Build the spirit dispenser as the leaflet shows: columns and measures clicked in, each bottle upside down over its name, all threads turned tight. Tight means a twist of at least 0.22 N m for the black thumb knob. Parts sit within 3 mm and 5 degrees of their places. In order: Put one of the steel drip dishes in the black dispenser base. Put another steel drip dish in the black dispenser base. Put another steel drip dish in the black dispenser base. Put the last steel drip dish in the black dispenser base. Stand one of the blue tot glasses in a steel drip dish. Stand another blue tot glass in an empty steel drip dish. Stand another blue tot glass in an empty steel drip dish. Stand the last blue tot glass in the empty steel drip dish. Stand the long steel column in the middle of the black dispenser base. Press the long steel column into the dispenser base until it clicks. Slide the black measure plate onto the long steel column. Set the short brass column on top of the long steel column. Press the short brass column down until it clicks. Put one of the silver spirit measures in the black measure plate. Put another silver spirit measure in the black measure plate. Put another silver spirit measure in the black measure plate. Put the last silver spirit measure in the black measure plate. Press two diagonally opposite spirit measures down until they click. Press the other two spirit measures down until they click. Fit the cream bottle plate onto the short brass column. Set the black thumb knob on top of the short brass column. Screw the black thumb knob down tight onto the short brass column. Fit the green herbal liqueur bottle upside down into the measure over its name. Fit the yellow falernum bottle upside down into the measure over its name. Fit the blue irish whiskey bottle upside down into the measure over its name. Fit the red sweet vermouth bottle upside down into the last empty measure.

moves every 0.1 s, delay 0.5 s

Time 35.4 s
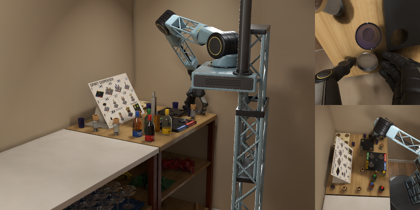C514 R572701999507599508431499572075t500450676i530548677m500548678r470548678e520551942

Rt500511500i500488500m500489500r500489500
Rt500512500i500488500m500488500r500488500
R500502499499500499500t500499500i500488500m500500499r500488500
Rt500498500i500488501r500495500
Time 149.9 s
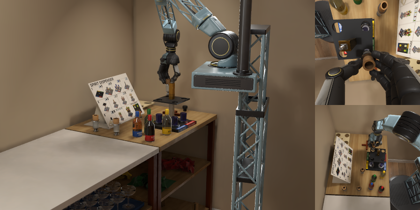C514 R523640964495600502422495562028t500476675i530519677m500528679r470517677e508487886

R500530501
R499528499e497515517
R501524499e499512515
R501517500e500508511
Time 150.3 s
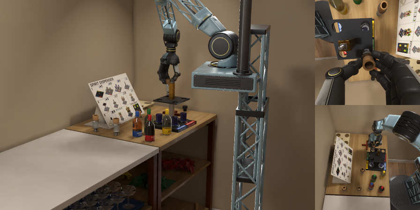C514 R523641964494600502422494562028t500476675i530519677m500528679r470517677e508488887

R501510500
R500504499
hold
hold
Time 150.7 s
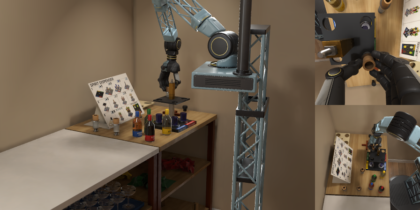C514 R523654965494600501422494562028t500476675i530519677m500528679r470517677e507495896

Rt500503499m500493498
Rt500499500m500499500
Ri500501500m500501500r500501500
Rt500499500
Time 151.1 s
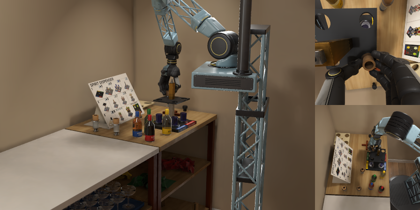C514 R523659965493600501422494562028t500476675i530519677m500527679r470517677e506497899

Rt500499500i500502500m500501500r500502500
Rt500498500i500502500m500501500r500502500
Rt500494500i500506500m500505499r500506500
Rt500489500i500511501m500508499r500512501
Rt500486500i500513501m500509499r500515501
Rt500491500i500511501m500505500
Rm500501500
Rt500499500m500498500
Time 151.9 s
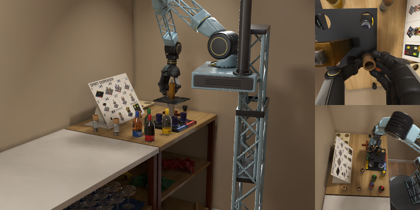C514 R523659965493600501422494562031t500475675i530520677m500530679r470519677e506497899

R500493500
R500481500m500498500r500501500
R499465500500499500500
R499451500500497499500
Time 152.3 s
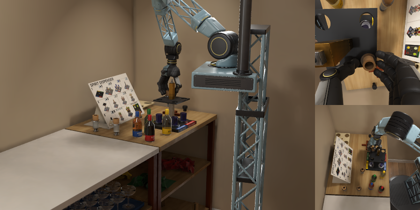C514 R523659965493600501422494562052t500462675i530533678m500538678r470533678e506497899

R493445496500493499500e509469464
R483446489500490498500e509470459
R471465482500489498500e501480461
R459495475500490498500e488497470
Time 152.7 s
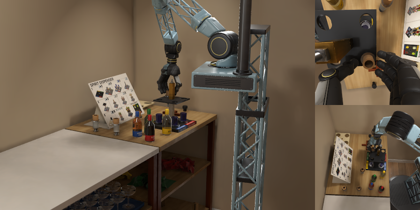C514 R523656965493600501422494562051t500462675i530535678m500536678r470535678e507495897

R454522472500491498500e479511481
R455535472500492498500e475519488
R458539472500493499500
R459540473500494500500
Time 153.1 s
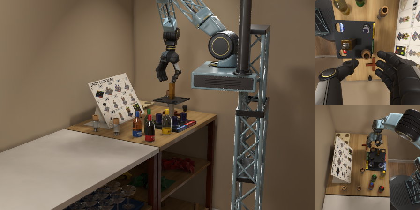C514 R519632962494600501415495553050t500462675i530535678m500536678r470535678e510481879

R460541474500495500500
R460542474500495500500
R464542476500495500500e478528497
R468541479500494500500e481527500
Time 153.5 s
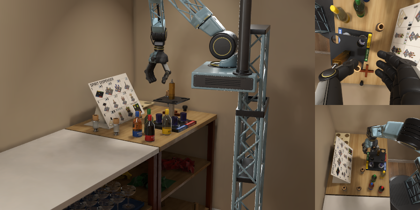C514 R501641951497600500409497542050t500462675i530535678m500536678r470535678e500488872

R476535485500494500500e485524502
R486527491500495500500
R494516496
R499506499500499501500
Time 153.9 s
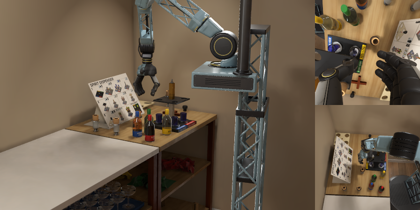C514 R486656941498600500407498536050t500462675i530535678m500536678r470535678e492497869

hold
hold
hold
hold
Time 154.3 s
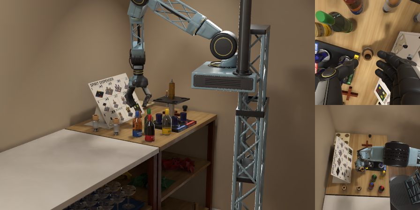C514 R475672934500600500404500528050t500462675i530535678m500536678r470535678e484509869

R501508501
R502517501
R502523501
R501523501
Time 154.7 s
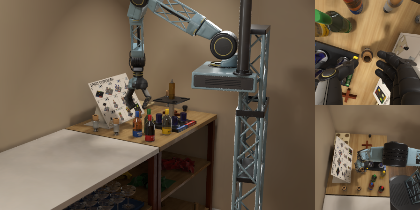C514 R475673934499600500404499528050t500462675i530535678m500536678r470535678e484508870

R501518500
R501512500
R500505500500499500500
hold
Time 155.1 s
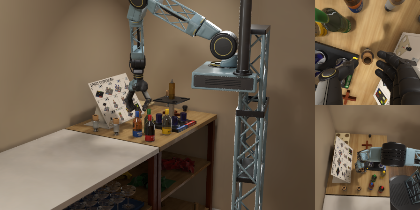C514 R475679935499600500404499528050t500462675i530535678m500536678r470535678e483512873

hold
hold
R500500500t500503500i500496500m500496500r500497500
Rt500506500i500493500m500493500r500494500
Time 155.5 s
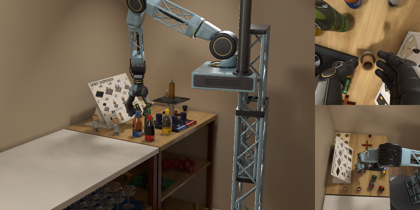C514 R476684935499600500404499528050t500462675i530535678m500536678r470535678e482516875

Rt500510500i500490500m500490500r500491500
Rt500511500i500489500m500489500r500489500
Rt500511500i500495500m500495500r500490500
Rt500504500i500495500m500495500r500496500
Rt500499500i500499500m500498499r500501500
Rt500502499i500498500m500495499r500501500
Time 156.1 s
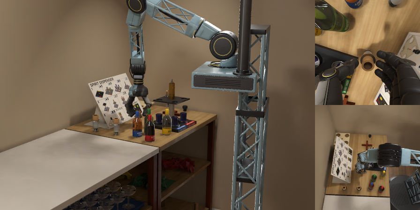C514 R476684934499600500404499527045t500464675i530532678m500533678r470533678e482517875

Rt500507498i500497499m500494498r500498499
Rt500510497i500496498m500493498r500496499
R500493500500501500500e503493500
R500480500i500497499m500491497r500497499
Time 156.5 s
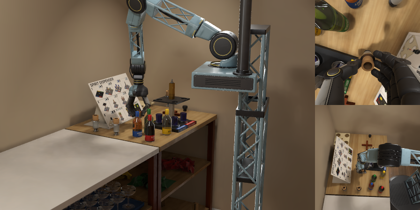C514 R476684934499600500404499527029t500473676i530523678m500526679r470522678e482516875

R500463500500502501500m500490497
R500449500500504501500
R502440501500505501500r500499500e518461473
R505437501500505500500e521460473
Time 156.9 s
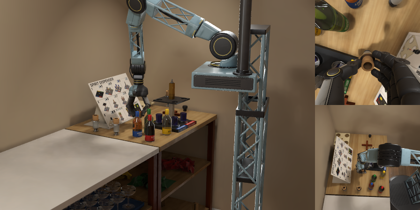C514 R476684934499600500404499527029t500474675i530520677m500526679r470522677e482517875

R512439503500505500500e524461477
R521442505500505500500e526462481
R534452508500506500500e528466491
R547466511500506500500
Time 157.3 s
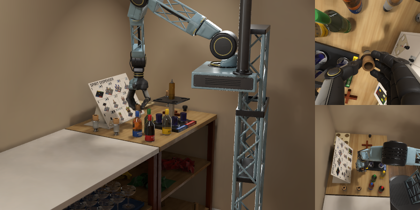C514 R475667935497600500405498531028t500475675i530518676m500527679r470519676e487502867

R554482513500506501500
R553495513500505500500
R542504510500505500500
R526511506500504500500
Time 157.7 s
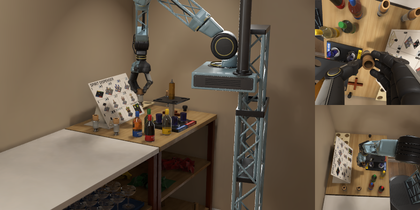C514 R480645935496600501407496537028t500475675i530518676m500527679r470519676e496490860

R511511502e501503513
R504507500e500502506
hold
hold
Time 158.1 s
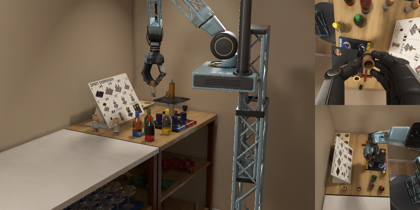C514 R503637941495600501411495545028t500475675i530518676m500527679r470519676e507480866

hold
hold
R501508501498500501500
R502516502496500503500
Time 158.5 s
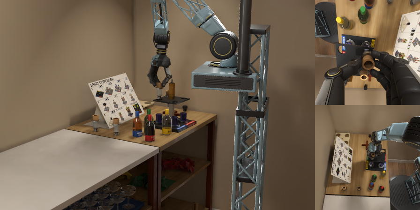C514 R508640942495600501412495547028t500475675i530518676m500527679r470519676e508480870

R502525502
R501529501
R500528499
R500524499
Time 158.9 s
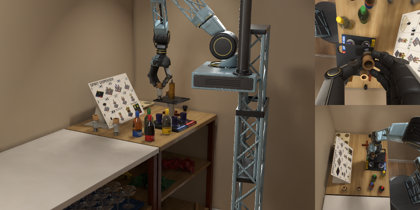C514 R508640942495600501412495547028t500475675i530518676m500527679r470519676e507481871

R500517500
R500510501e500505510
R500504500
R501501500
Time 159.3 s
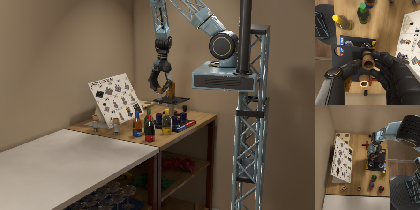C514 R508649942493600498412494547028t500475675i530518676m500527679r470519676e505486879

Rm500489497
hold
R501501500499500500500t500504499m500491498
Rt500501500m500497499
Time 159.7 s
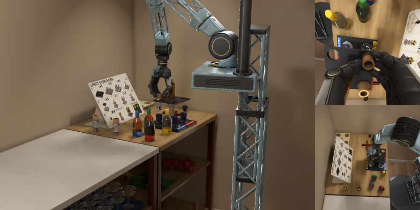C514 R508657942492600498412494547028t500475675i530518676m500527679r470519676e503490884

Rt500499500m500501500
Ri500501500r500501500
Rt500499500i500502500r500502500
Rt500498500m500501500
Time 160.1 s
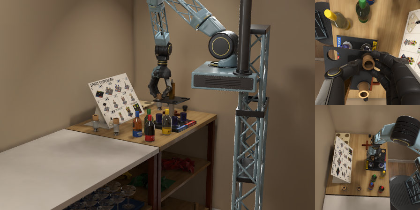C514 R508657942492600498412494547028t500476675i530518676m500527679r470519676e504490884

Rt500497500i500504500m500502500r500504500
Rt500493501i500510501m500506500r500509501
Rt500489500i500514501m500508499r500513501
Ri500513501m500506499r500512501
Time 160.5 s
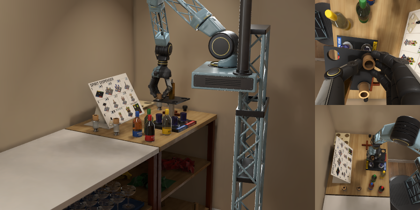C514 R508658942492600497412495548031t500475675i530518676m500529679r470519676e504491885

Rt500493500m500502499r500508501
Ri500504501
R499497500
R498486499r500501500
R494475496501498500500
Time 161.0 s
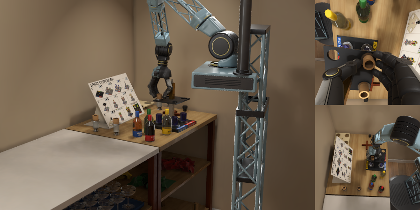C514 R508658942492600497412495548044t500467675i530529677m500535679r470529677e504491885

R480476485501490499500
R464486473502483499500
R453503466502481499500e488500469
R451516464501482499500e483509475
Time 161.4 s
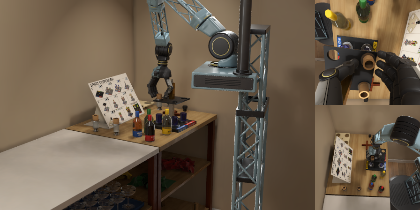C514 R508657942492600497412495548050t500463675i530535678m500536678r470535678e504490884

R451522464501483499500e479516477
R451523463501483499500e478517476
R450522463501483499500e478518475
R451522463501484499500e479520475
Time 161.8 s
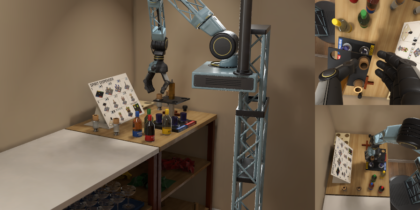C514 R498649934493600498406494532050t500462675i530535678m500536678r470535678e502485870

R451522464501484500500
R452522464501484500500
R455520466501485500500
R459518469501486500500
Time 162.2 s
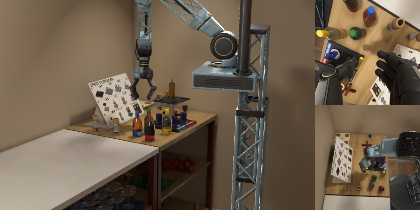C514 R480657921496600498401496511050t500462675i530535678m500536678r470535678e495490862

R469514477500490500500e489516485
R480509485500493500500e494509493
R490504493
hold
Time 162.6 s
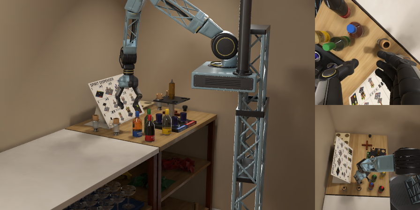C514 R459666906498600499401498487050t500462675i530535678m500536678r470535678e486500851

hold
hold
hold
hold
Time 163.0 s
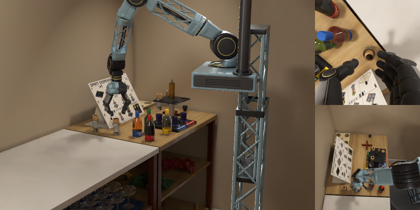C514 R446672896499600499404499472050t500462675i530535678m500536678r470535678e481507843

R501509500
R502518500500499500500
R502523500
R500522500
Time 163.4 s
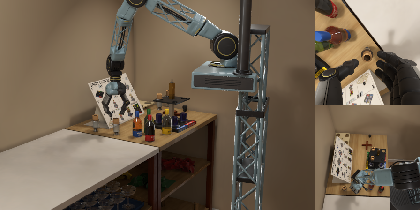C514 R445672895499600499404498471050t500462675i530535678m500536678r470535678e481507843

R501518500
R501512500
R501506500
hold
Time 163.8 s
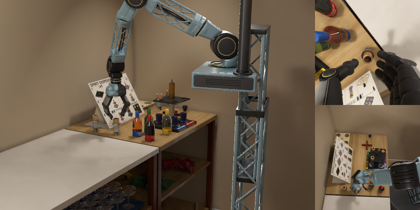C514 R445677895499600499405499470050t500462675i530535678m500536678r470535678e478511845

hold
Rt500501500i500498500m500499500r500499500
Rt500504500i500494500m500495500r500495500
Rt500508500i500491500m500492500r500492500
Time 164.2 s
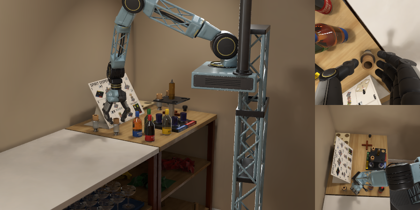C514 R446684895499600499405499470050t500462675i530535678m500536678r470535678e476515846

Rt500511500i500489500m500489500r500489500
Rt500511500i500495500m500488500r500489500
Rt500505501i500495500m500495500r500495500
Rt500499500i500496500m500501500r500496500
Rt500502499i500498499m500498499r500500499
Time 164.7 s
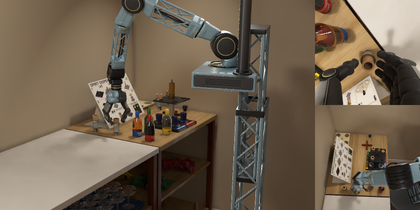C514 R446684895499600499405498470048t500463675i530533678m500535678r470534678e476515847

Rt500506498i500497499m500495498r500498499
Rt500509497i500497499m500494498r500498499
R500498500i500497499
R501487501500502500500t500508498i500497499m500492498r500497500
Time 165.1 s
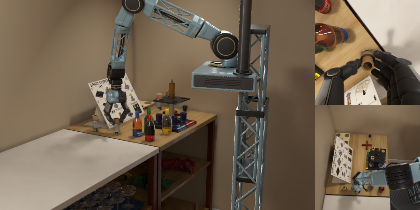C514 R446684895499600499405498470030t500472676i530525678m500526679r470523678e476515847

R503473502500503500500m500491498e510480493
R510457504500505500500m500490498e518467491
R519448507500508500500i500498500e524459491
R531449511500509501500m500489497r500499499
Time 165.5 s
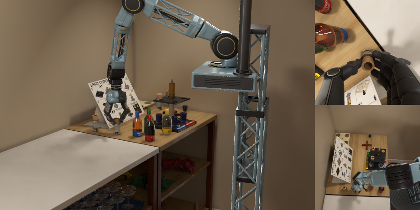C514 R446684895499600499405498470029t500474675i530521677m500527678r470521677e476515847

R541456515500509501500
R549466519500509500500
R552473520500508499500
R555479520500508499500e527473519
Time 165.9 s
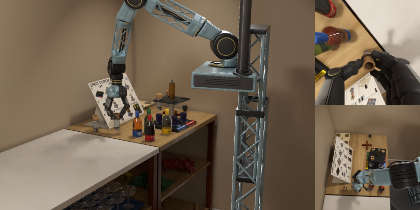C514 R448671897498600500403498476028t500476675i530518677m500528679r470519677e483503843

R557481521499508500500e528474524
R558482522499507500500e528477523
R557482522500507500500e527479520
R556482521500507500500e528480519
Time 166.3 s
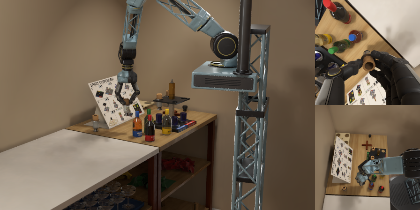C514 R463655902496600500401496487028t500476675i530517677m500527679r470518676e493490845

R557482521500507500500e528481519
R557483521500507500500e528483519
R556485521500506499500e527486519
R553490520499506499500
